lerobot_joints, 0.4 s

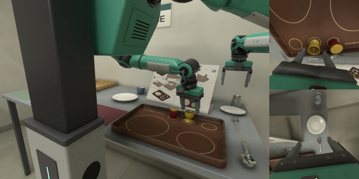R joints 44 60 -48 97 -113 89 -152, 576 -433 177, 5 0 -100, 0 -100 0, 94. L joints 55 -15 -101 85 -138 85 -95, 357 -255 71, 24 -9 -97, 34 94 0, 62. Torso joints 789. Base. Camera -328 -342 335, 84 49 -25, 50 -86 0
{"right_j1.pos": 43.5, "right_j2.pos": 60.0, "right_j3.pos": -48.4, "right_j4.pos": 96.7, "right_j5.pos": -112.7, "right_j6.pos": 88.9, "right_j7.pos": -151.8, "right_grip.pos": 85, "left_j1.pos": 54.8, "left_j2.pos": -15.1, "left_j3.pos": -100.9, "left_j4.pos": 84.9, "left_j5.pos": -138.4, "left_j6.pos": 85.3, "left_j7.pos": -94.6, "left_grip.pos": 57, "t1.pos": 788.7, "forward.pos": 0.0, "left.pos": 0.0, "turn_left.pos": 0.0}

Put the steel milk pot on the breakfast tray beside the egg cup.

{"right_j1.pos": 45.7, "right_j2.pos": 54.5, "right_j3.pos": -48.9, "right_j4.pos": 82.8, "right_j5.pos": -117.9, "right_j6.pos": 79.5, "right_j7.pos": -159.8, "right_grip.pos": 76, "left_j1.pos": 57.4, "left_j2.pos": -8.5, "left_j3.pos": -96.7, "left_j4.pos": 98.3, "left_j5.pos": -136.7, "left_j6.pos": 94.0, "left_j7.pos": -87.3, "left_grip.pos": 57, "t1.pos": 788.4, "forward.pos": 0.0, "left.pos": 0.0, "turn_left.pos": 0.0}
